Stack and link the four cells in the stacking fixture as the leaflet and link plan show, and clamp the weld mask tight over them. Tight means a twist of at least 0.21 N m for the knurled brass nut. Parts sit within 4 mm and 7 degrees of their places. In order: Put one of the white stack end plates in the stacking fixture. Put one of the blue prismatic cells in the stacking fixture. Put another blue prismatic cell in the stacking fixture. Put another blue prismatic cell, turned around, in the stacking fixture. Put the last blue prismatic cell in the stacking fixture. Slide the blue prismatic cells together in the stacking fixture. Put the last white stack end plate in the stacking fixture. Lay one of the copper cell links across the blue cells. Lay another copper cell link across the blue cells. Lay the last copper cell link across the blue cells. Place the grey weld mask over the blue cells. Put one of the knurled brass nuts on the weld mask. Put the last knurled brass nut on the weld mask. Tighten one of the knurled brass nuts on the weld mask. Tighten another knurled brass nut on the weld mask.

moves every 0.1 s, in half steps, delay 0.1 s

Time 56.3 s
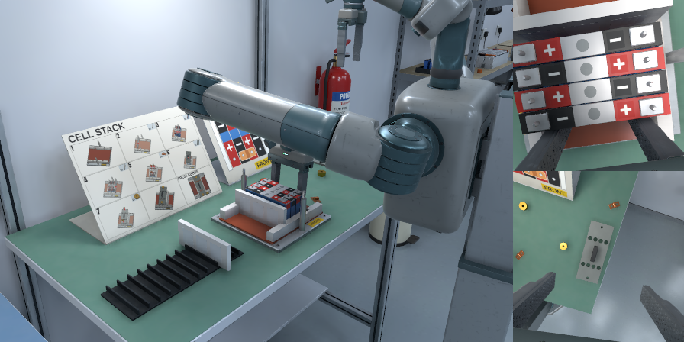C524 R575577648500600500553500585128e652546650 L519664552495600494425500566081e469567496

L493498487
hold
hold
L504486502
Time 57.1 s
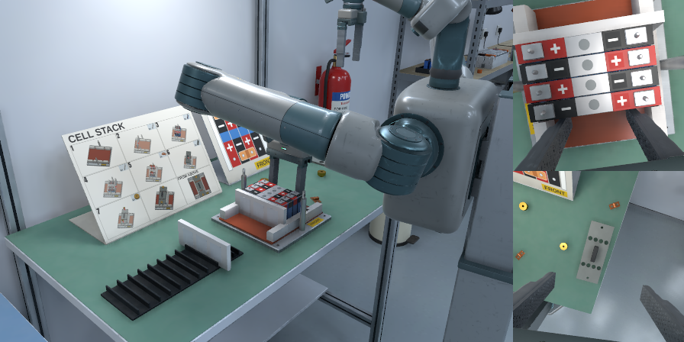C524 R575578648500600500553500585128e651546650 L519654552495600494425500566081e470560495

L468374475500522500460
L434408452502542498479
L404448433502562496500
L381484419502576496500e455526353
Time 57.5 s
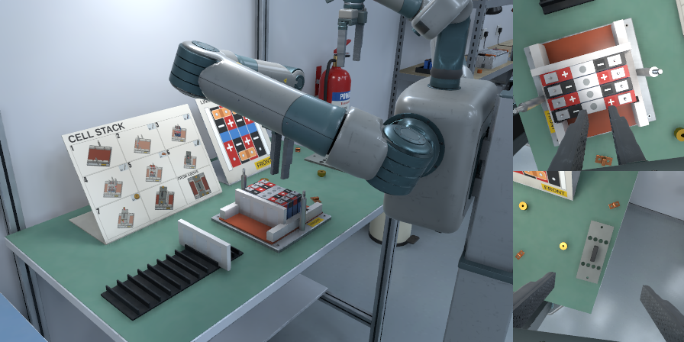C524 R575577648500600500553500585128e651546650 L507636544495600497446500584030e466552479

L374500412500582496500
L372506412500582498500
L374508412500582498500
L374508412500584498500e492544367
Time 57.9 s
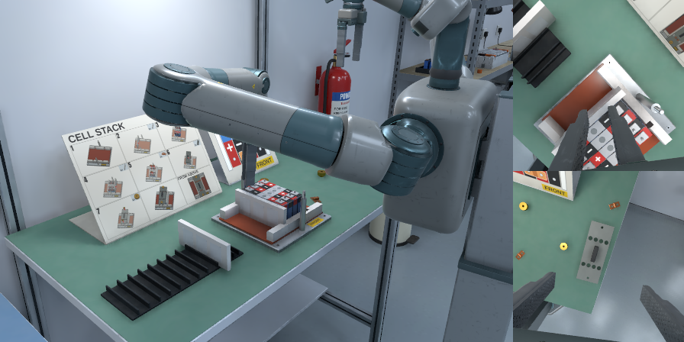C524 R575577648500600500553500585128e652546650 L484638530497600500493500600030e460560452

L374508412498584498500e499540375
L374508410498584498500e506536388
L376510410498582498500e509538402
L383514417498578498500e511532421
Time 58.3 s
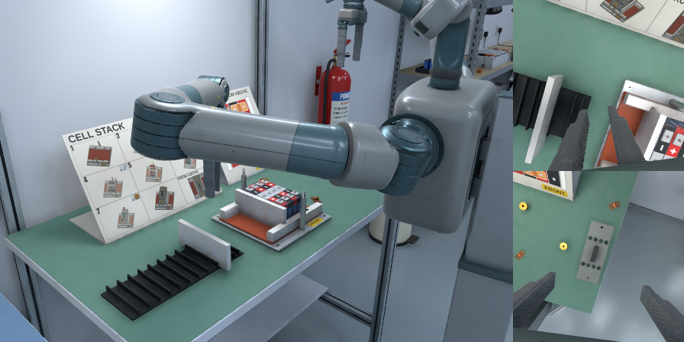C524 R575577648500600500553500585128e652546650 L465639516499600501537499593030e461567431

L398518426498568498500
L430528449498548500500
L460530472498526502500
L487524491
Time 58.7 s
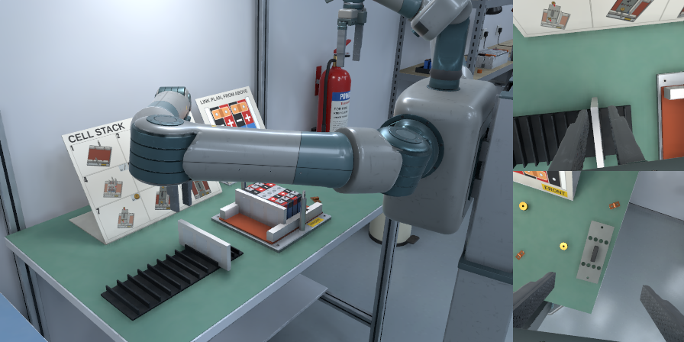C524 R575577648500600500553500585128e652547650 L450644506501600500566499576030e462572422

hold
L502502498
hold
hold
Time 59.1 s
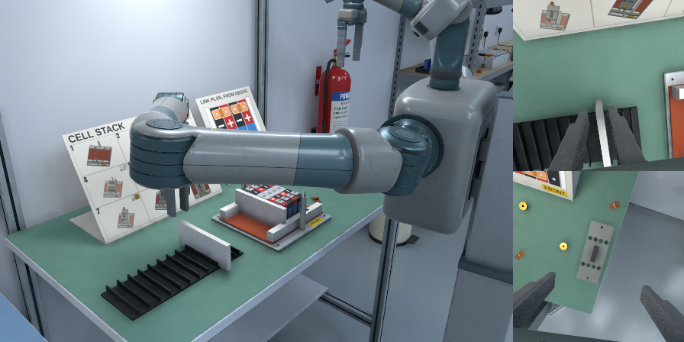C524 R575577648500600500553500585128e652547650 L450645506500600500566500575030e462572422

L500512500
L502528502
L502552502
L502566500
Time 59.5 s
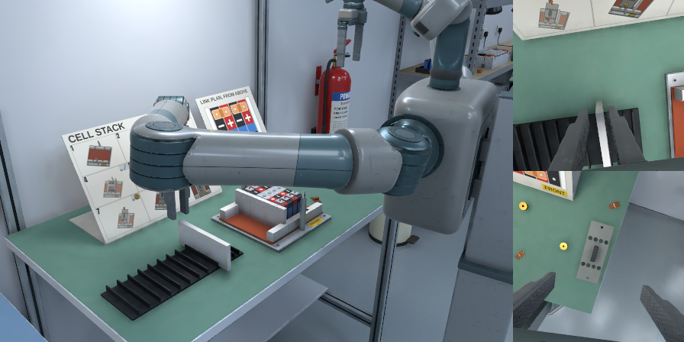C524 R575577648500600500553500585128e652547650 L450649507500600500566500575030e462574423

L502564498
L500550498
L500528498
hold
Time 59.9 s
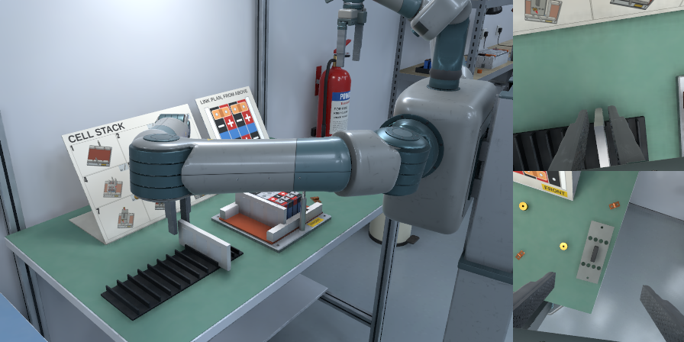C524 R575577648500600500553500585128e652547650 L450659507500600500566500575030e461579423

hold
hold
L502498498500502500470
hold
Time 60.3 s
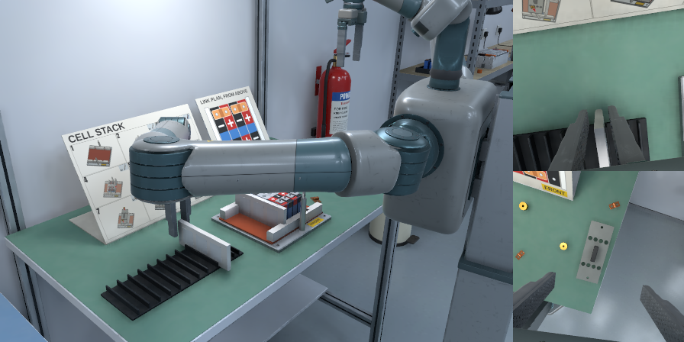C524 R575577648500600500553500585128e652547650 L450660507500600500566500575011e461580423

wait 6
L502498500
hold
hold
L502476498e500486504
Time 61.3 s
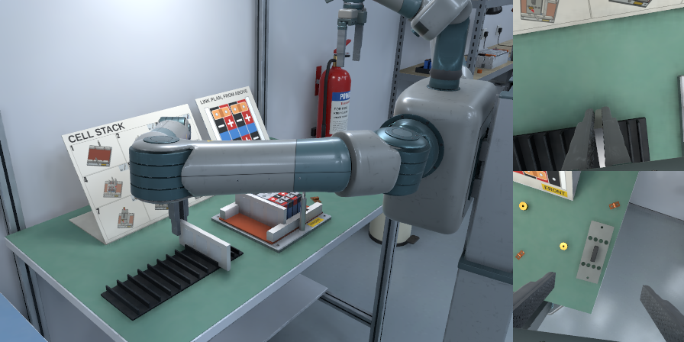C524 R575577648500600500553500585128e652547650 L450660507500600500566500575012e461580423

L502454498e502474500
L502436498e502468502
L502438498e502474504
L500454498e502478502
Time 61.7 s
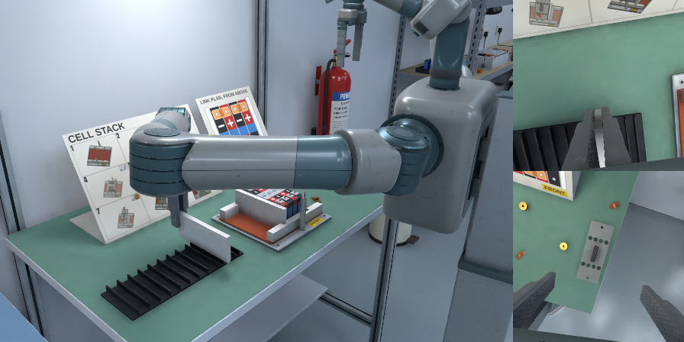C524 R575577648500600500553500585128e652546650 L450650507500600500566500575012e461575423

Le499492506
hold
L502496498
hold
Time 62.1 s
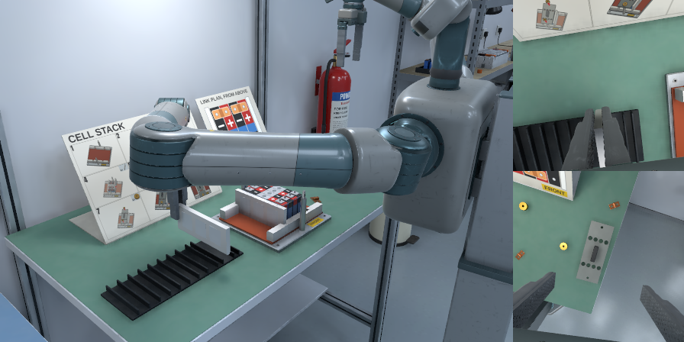C524 R575577648500600500553500585128e652546650 L450648507500600500566500575012e462574423

L502494498
L502480498
L506458503
L518424518
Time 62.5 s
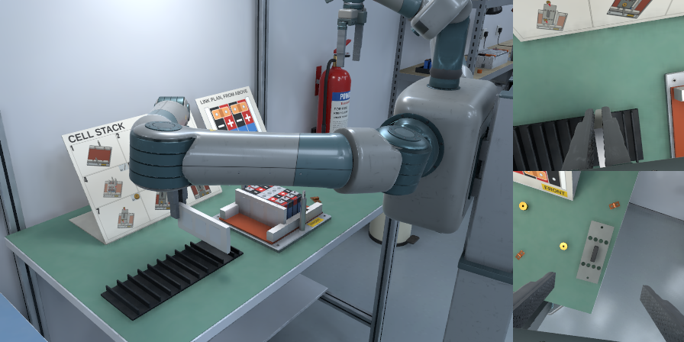C524 R575577648500600500553500585128e652546650 L450644507500600500566500575012e462573423

L537402538e498448538
L564410570500500500500e494444568
L587434598500500502500e489452595
L604460618502500502500e489460617
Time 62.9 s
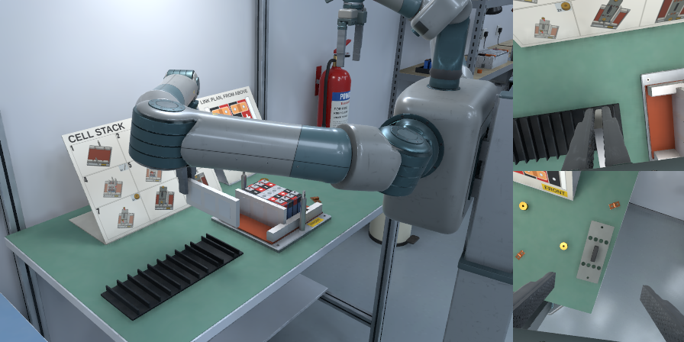C524 R575577648500600500553500585128e652546650 L459631517499600500566500575012e461564432

L609472625e492468630
L609476625502500500500e500466635
L611476623502500500500e507470639
L609476623504500500500e517468640
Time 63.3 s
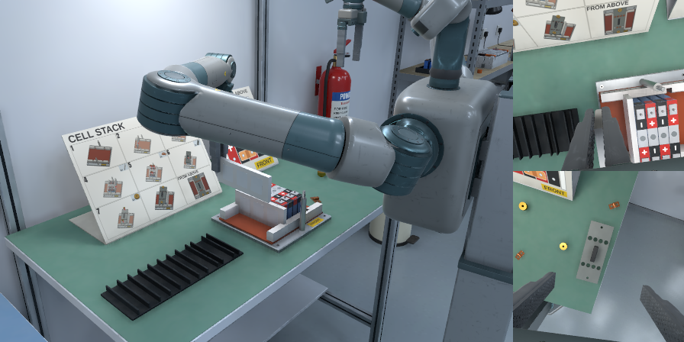C524 R575577648500600500553500585128e652546650 L478627540498600501566501575012e461557456

L609482623504500502500
L604500616
L593528603
L566572570e515538594
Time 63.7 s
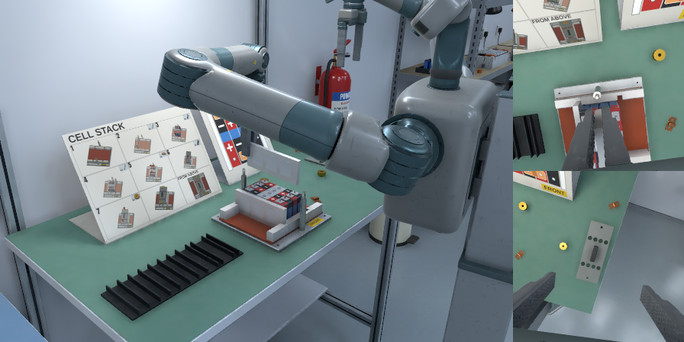C524 R575578648500600500553500585128e652546650 L498628563496600502566501575012e466554481

L537606540e503556558
L513604511
L504578498
L500540496502500500500
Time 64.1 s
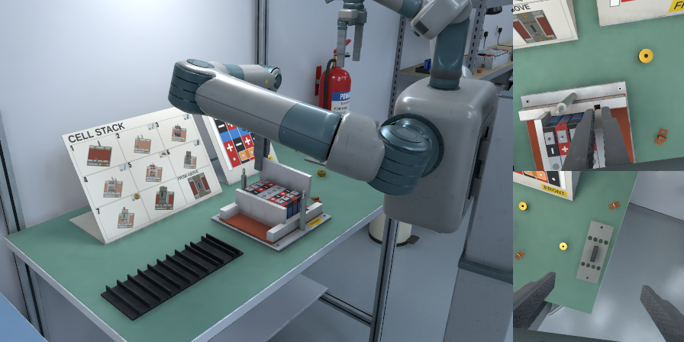C524 R575577648500600500553500585128e651546650 L501643566496600503566500575012e466563489

hold
hold
hold
hold
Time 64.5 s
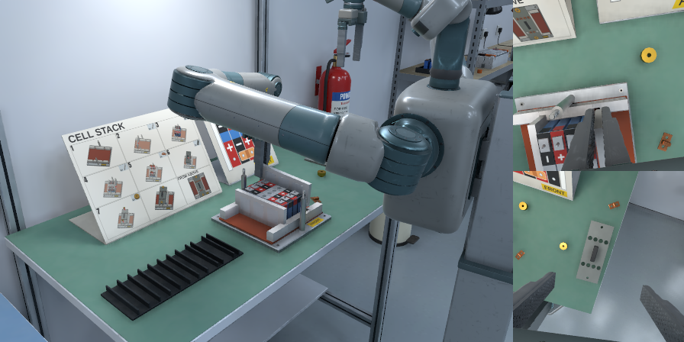C524 R575577648500600500553500585128e652546650 L501646566496600504566500575012e466564489

hold
L500498496
L500498496
L501498494
hold
L500498496
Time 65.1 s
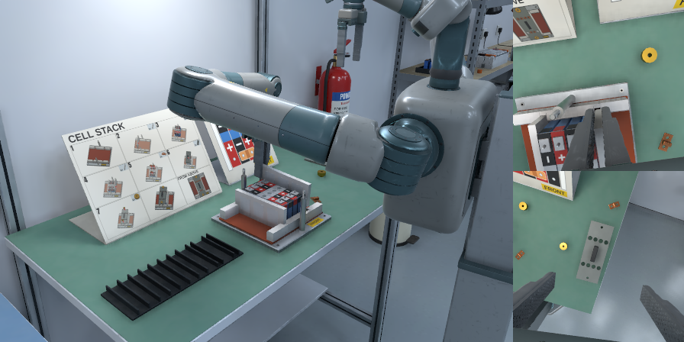C524 R575577648500600500553500585128e652546650 L501646566496600504566500575012e466564488

hold
hold
L500504496
L499512494
L499516492
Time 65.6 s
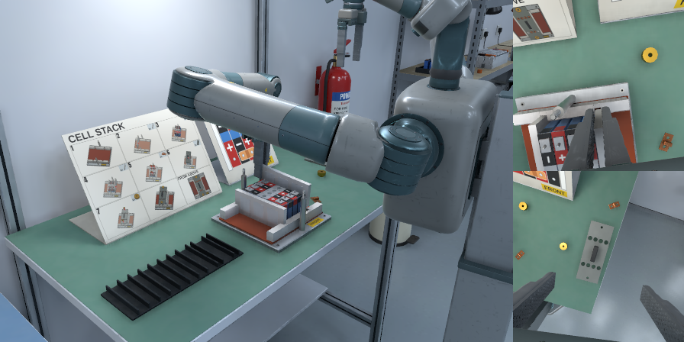C524 R575577648500600500553500585128e652546650 L501646566496600504566500575012e466565488

L501514492500502498500
L505510492
L505510492
L505514494498500498500
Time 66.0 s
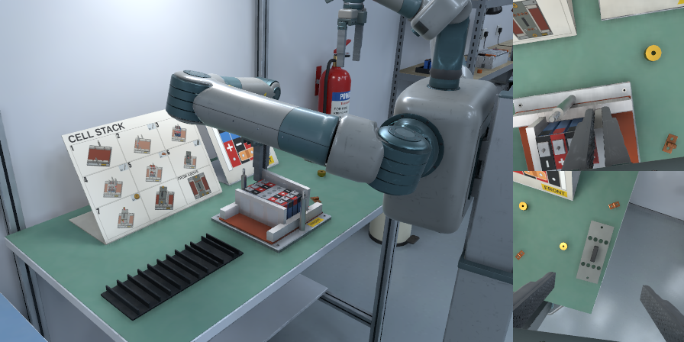C524 R575577648500600500553500585128e652546650 L501649565496600504566500575012e465567488

L500520496496500498500
L498526500494500495500
L498530500495500493500
L498526500
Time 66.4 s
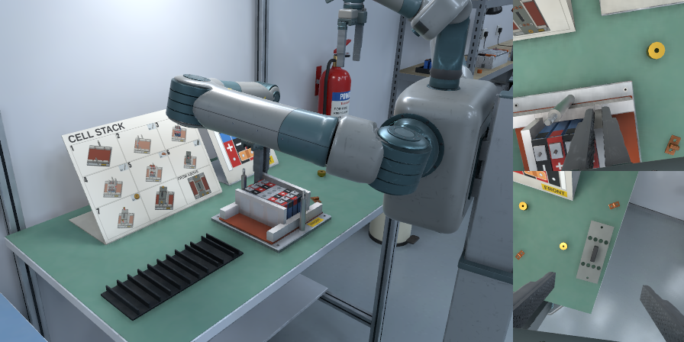C524 R575577648500600500553500585128e652546650 L501653565498600502566500575012e465570489

L500520498496500496500
L500510498
hold
hold
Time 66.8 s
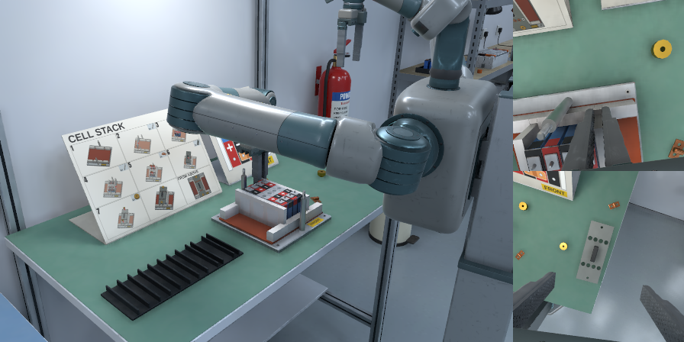C524 R575577648500600500553500585128e652546650 L501657565500600499566500575012e465572490

hold
L500502498502500500512
hold
hold
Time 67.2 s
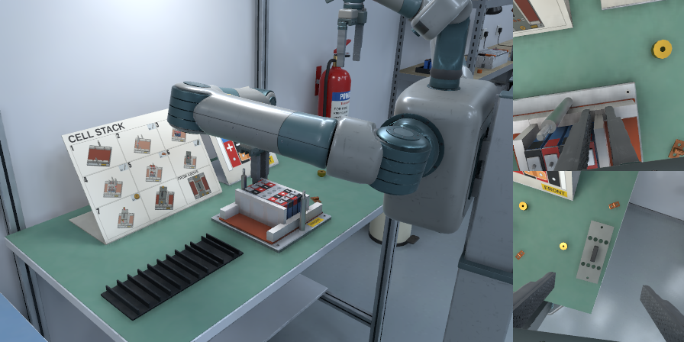C524 R575578648500600500553500585128e652546650 L501657565500600500566500575024e465573490

hold
L502494496
L502480496
L502458498
L502422498500502500500
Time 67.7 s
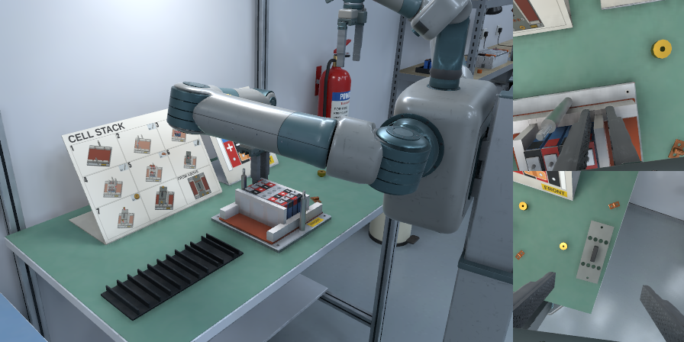C524 R575577648500600500553500585128e652546650 L501654565500600500566500575024e465571489

L510392499e512436499
L532386503500510500500e519430510
L563406510500520500512e527440531
L599462515498532500500
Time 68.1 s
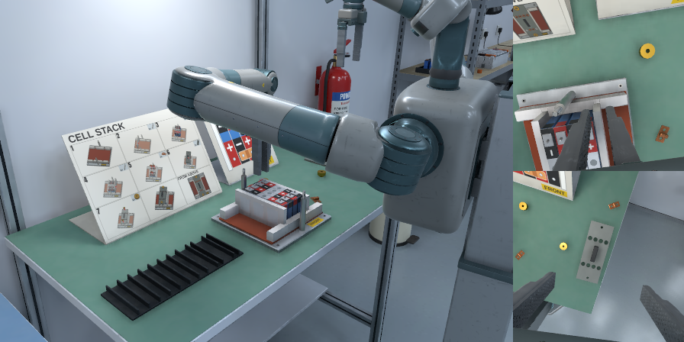C524 R575577648500600500553500585128e652546650 L504638566500600500569500573024e468560490

L623516521498538500500
L634558523500542500500
L634576523500542500500
L627582520500540498500
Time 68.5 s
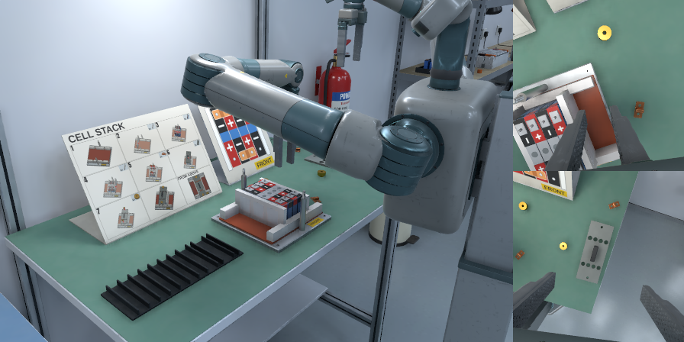C524 R575578648500600500553500585128e652546650 L525641570500600500583501555036e475563505

L613580518500536498500
L579568511502524498500e534542561
L544554504502514500500
L514530499
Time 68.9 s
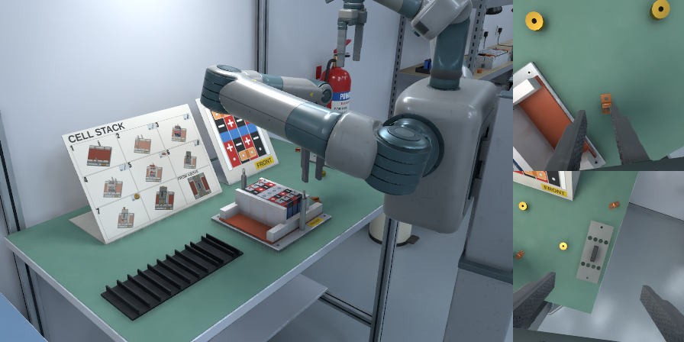C524 R575577648500600500553500585128e651546650 L543655573500600499593500538036e481570518

L504516496
L500502498
hold
hold
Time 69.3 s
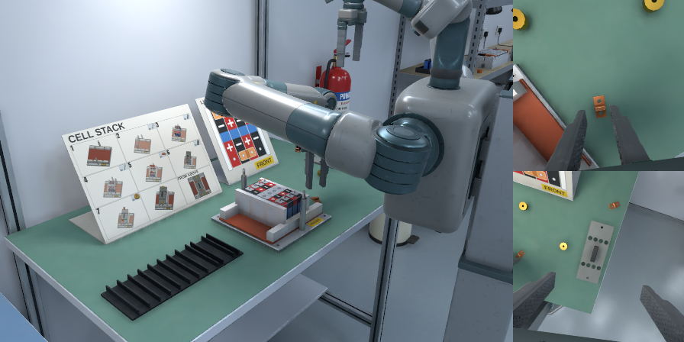C524 R575577648500600500553500585128e651546650 L544658573500600500593500536036e482571518

hold
hold
L500496498
hold
hold
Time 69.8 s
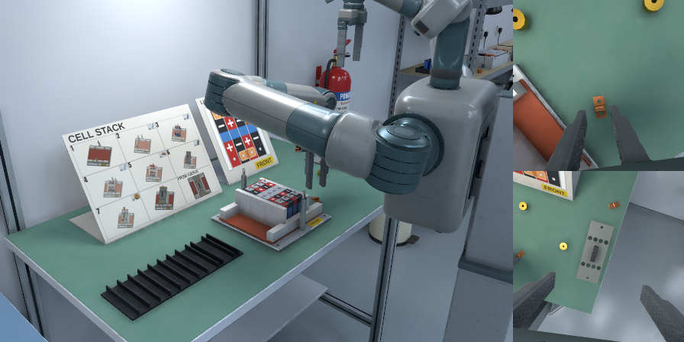C524 R575577648500600500553500585128e652546650 L544658573500600500593500537036e482571518

hold
L502508496
L504520496
L506540497
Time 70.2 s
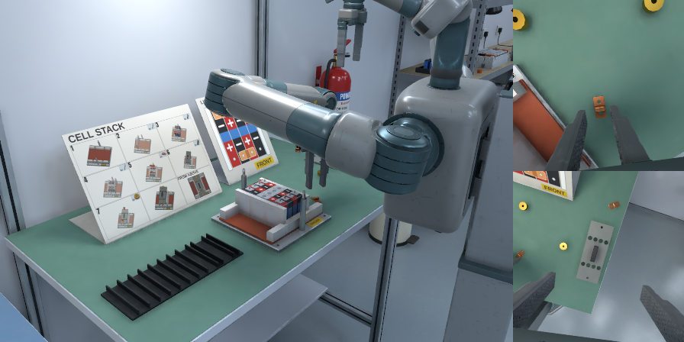C524 R575577648500600500553500585128e652546650 L544659573500600500593500537036e482572519

L504552496
L502552496
L502540496
hold
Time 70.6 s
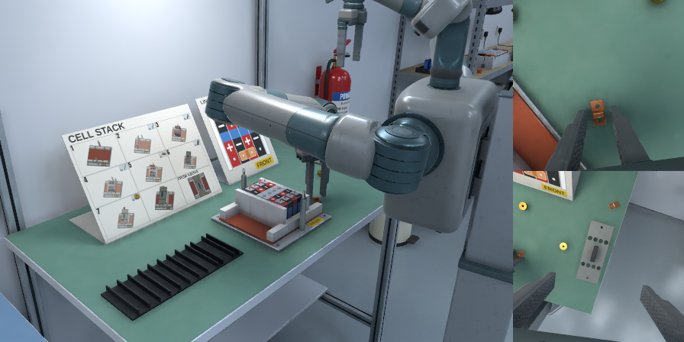C524 R575578648500600500553500585128e652546650 L544668573500600500593500537036e482578520

L502508498
hold
L500498498500500500464
hold
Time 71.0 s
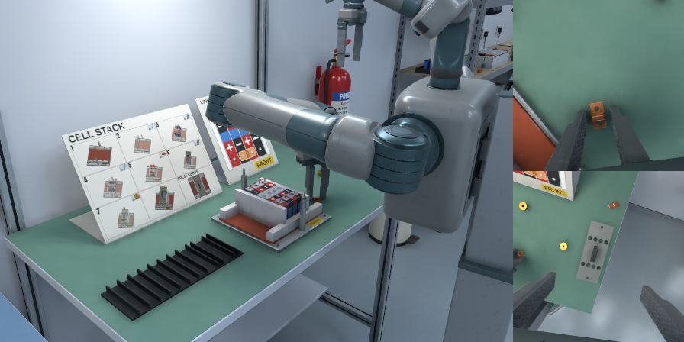C524 R575577648500600500553500585128e652546650 L545669573500600500593500537025e482579520

hold
L500498498
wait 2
L500480498
L498456496500496500500
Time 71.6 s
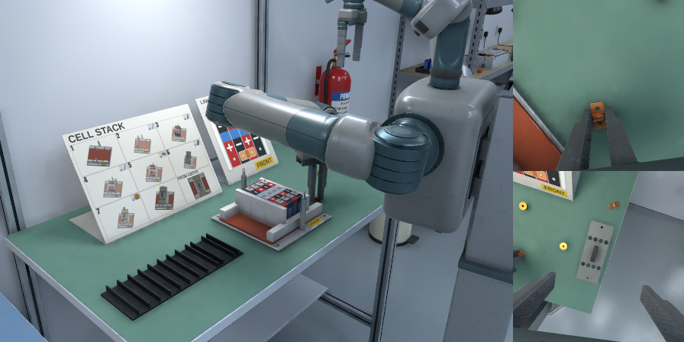C524 R575578648500600500553500585128e652546650 L544667573500600500593500537020e482579520

L485418489500482500500
L470392479500462500500
L445392465500432500500e466426435
L424412453500408500500e459430418
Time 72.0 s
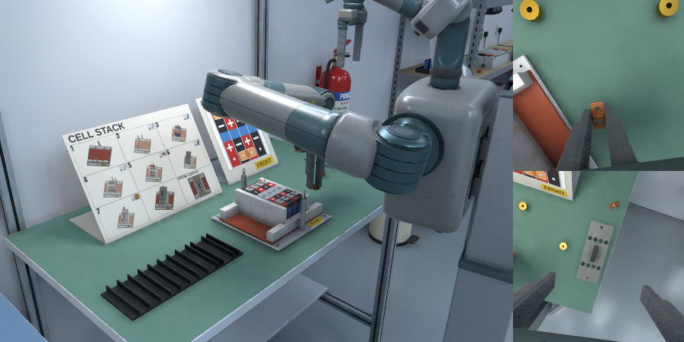C524 R575578648500600500553500585128e652546650 L540652570500600500584500555020e479568514

L411434446500394498500e457442406
L407442443500388498500
L407446443498386500500
L407448443498386500500
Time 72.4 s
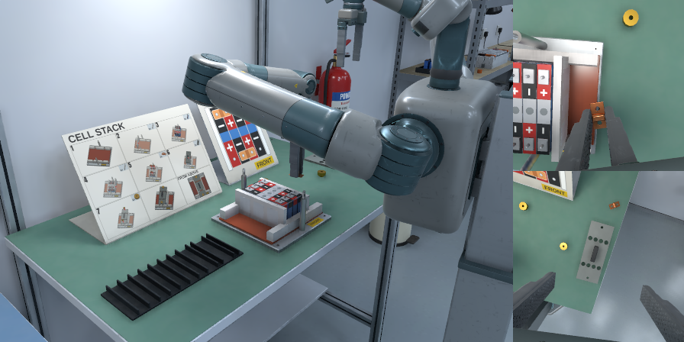C524 R575577648500600500553500585128e651546650 L523641561500600500532499595020e471558496

L407448445498386500500e477456403
L407450445500388500500e481456402
L409452445500388502500e487458406
L413464446500392502500e490470415
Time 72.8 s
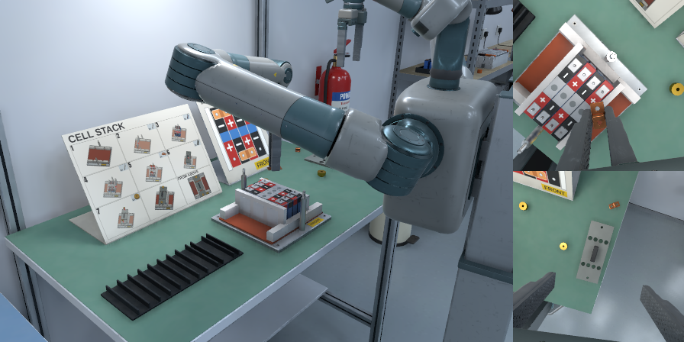C524 R575577648500600500553500585128e652546650 L505632551500600500456500590020e467550478

L426502453500410500500e488494435
L443542465500432500500
L468562479500460500500
L485558489
